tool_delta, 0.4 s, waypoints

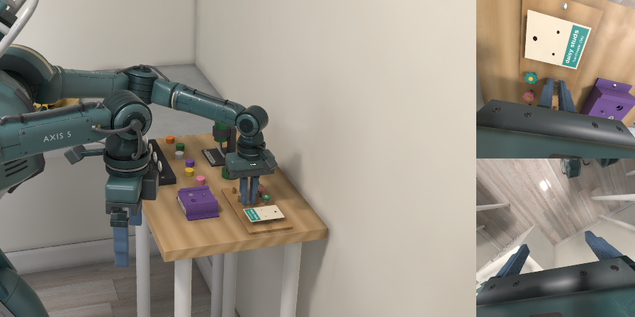R -144 668 1056, 0 100 0, 5 0 100, 110. L 63 951 1700, 0 100 0, -95 0 -32, 12. Base. Camera 976, 2 44 90, 100 -4 0

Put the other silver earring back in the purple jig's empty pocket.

L500501484500500500495 B500500500
